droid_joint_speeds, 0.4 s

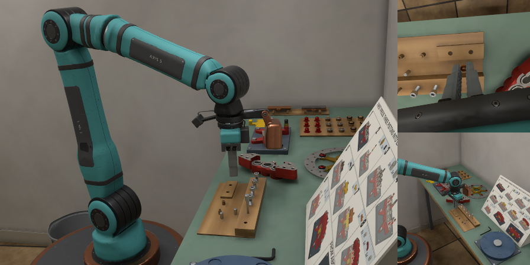R joints 25 -11 121 -1 69 -26, 479 -198 60, 0 -1 -100, -3 100 -1, 10. Camera 550 -1178 505, -15 94 -32, 99 12 -9

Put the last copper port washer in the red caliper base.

[-0.50, 0.00, -0.03, 0.00, 0.04, 0.31, 1.00]
